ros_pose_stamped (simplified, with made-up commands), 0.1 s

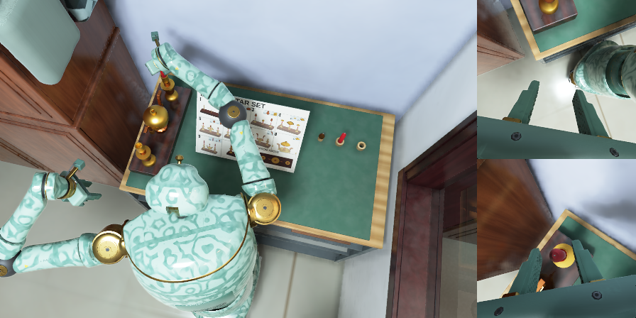R 759 -4 278, 50 19 -85, 36 -93 0, 43. L 331 298 268, 14 -26 -95, -88 -48 0, 47. Base. Camera -107 -131 1444, 34 -6 -94, -23 -97 -2
right_pose: {position: {x: 0.7592, y: -0.0043, z: 0.2785}, orientation: {x: -0.944, y: -0.178, z: -0.273, w: 0.051}}
right_gripper: {position: 0.0426}
left_pose: {position: {x: 0.3313, y: 0.2984, z: 0.2675}, orientation: {x: 0.851, y: -0.503, z: 0.130, w: 0.078}}
left_gripper: {position: 0.0473}
base: {forward: 0.0000, left: 0.0000, turn_left: 0.000}

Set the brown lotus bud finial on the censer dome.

right_pose: {position: {x: 0.7435, y: -0.0176, z: 0.3022}, orientation: {x: -0.946, y: -0.173, z: -0.269, w: 0.052}}
left_pose: {position: {x: 0.3312, y: 0.2984, z: 0.2673}, orientation: {x: 0.851, y: -0.503, z: 0.130, w: 0.078}}
base: {forward: -0.0001, left: 0.0000, turn_left: 0.000}
